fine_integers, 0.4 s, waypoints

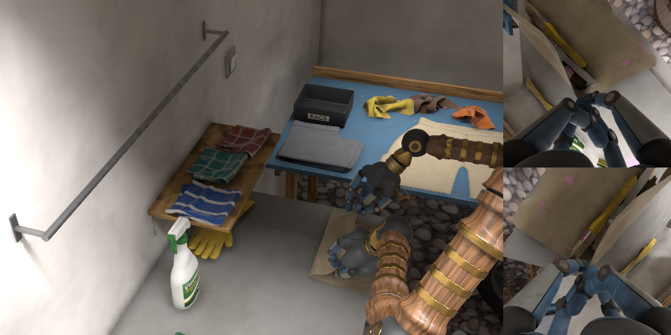R 466 -286 968, 52 24 -82, 85 -4 53, 0, tips 0 -6 176, -25 0 113, 0 11 178, 15 0 152. L 454 -26 977, 47 -31 -83, -87 -2 -49, 0, tips 0 5 175, -25 0 113, -1 -12 178, 15 0 152. Base. Camera 279 1205 2206, 27 -76 -59, -95 -32 -1
46576,-28576,96787,19492,20176,8280,0,0,-594,17569,-2504,-4,11313,-36,1114,17844,1496,10,15150,45398,-2569,97702,-19719,20952,-8624,0,0,489,17505,-2532,2,11307,-61,-1170,17847,1476,-6,15172,0,0,0

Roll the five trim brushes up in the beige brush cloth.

46133,-28515,96187,19339,19909,8576,0,0,-293,17436,-2589,-5,11399,-32,378,17409,1724,11,14958,44955,-2507,96702,-19722,20948,-8632,0,0,305,17325,-2629,2,11339,45,-334,17374,1748,-6,14981,1,13,2
